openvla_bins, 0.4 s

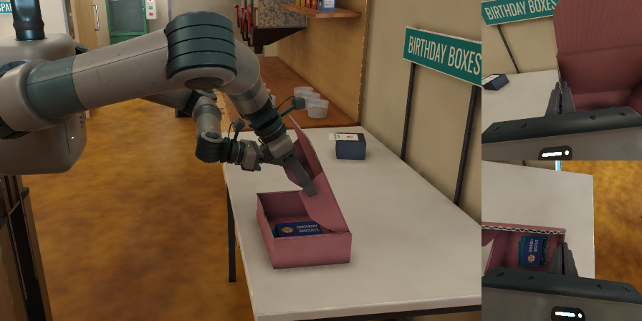R 166 69 1120, 54 77 35, 7 37 -93, 2. L 163 6 1355, 96 16 21, 15 33 -93, 3. Base. Camera 1474, -1 -93 -36

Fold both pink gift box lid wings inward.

113 144 133 133 141 93 6 115 141 131 133 141 93 9 128 128 128
